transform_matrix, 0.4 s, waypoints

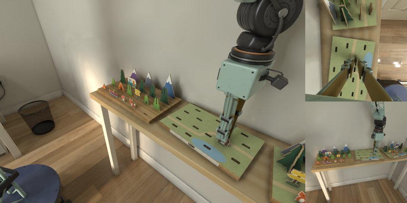R 996 176 830, 1 0 -100, -59 -81 -1, 16. Camera 844 -232 1184, -18 82 -54, 98 21 0
matrix: 0.806 -0.591 0.010 0.996 -0.591 -0.806 0.002 0.176 0.007 -0.008 -1.000 0.830; gripper: 0.016

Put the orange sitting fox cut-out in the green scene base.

matrix: 0.806 -0.591 0.006 0.948 -0.591 -0.806 0.001 0.196 0.004 -0.005 -1.000 0.883
